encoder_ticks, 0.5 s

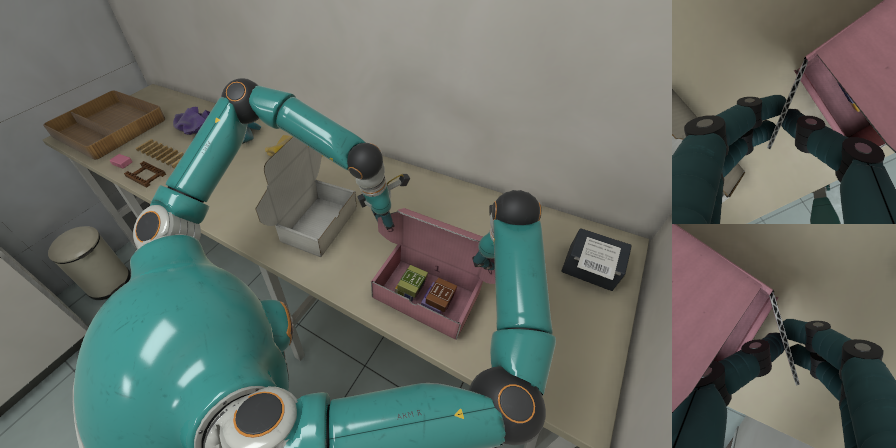R joints 97 54 -53 79 -97 91 -104, 628 -169 175, 24 15 -96, 84 -52 13, 0, tips 0 -7 145, 12 5 146, -12 10 147. L joints 138 51 -106 102 -77 70 -33, 523 84 180, 28 7 -96, -26 -96 -14, 0, tips 0 6 144, 12 -6 146, -12 -13 146. Torso joints 439. Base. Camera 109 -436 855, 33 62 -71, 83 -55 -10
3150,2660,1450,2946,939,3081,863,0,0,-7,145,12,5,146,-12,10,147,3613,2633,838,3205,1170,2841,1673,0,0,6,144,12,-6,146,-12,-13,146,439,0,0,2048

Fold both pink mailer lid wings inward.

3127,2680,1459,3041,907,3074,1183,0,0,14,133,12,-8,138,-12,-11,137,3643,2582,809,3201,1176,2839,1951,0,0,-14,132,12,9,138,-12,6,138,440,0,0,2048
